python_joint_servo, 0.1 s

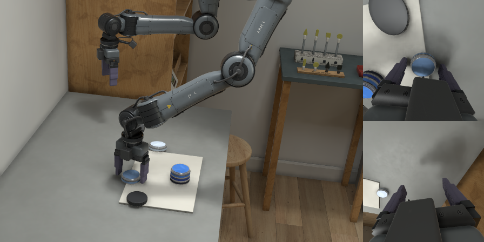R joints -3 -4 16 100 -27 -96 11, 400 -294 186, 0 0 -100, 0 -100 0, 94. L joints 19 6 -29 50 -30 -60 94, 450 138 26, 0 -1 -100, 66 -75 0, 82. Torso joints 649. Base. Camera 942 1571 1009, -37 -81 -46, -92 38 7
right.servo_j([-0.060, -0.067, 0.272, 1.737, -0.466, -1.673, 0.189])
right.gripper.move(0.094)
left.servo_j([0.332, 0.104, -0.503, 0.869, -0.526, -1.055, 1.646])
left.gripper.move(0.082)
torso.move(0.649)
base.move(0.000, 0.000, 0.000)

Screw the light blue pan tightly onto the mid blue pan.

left.servo_j([0.333, 0.104, -0.503, 0.864, -0.524, -1.049, 1.643])
left.gripper.move(0.052)
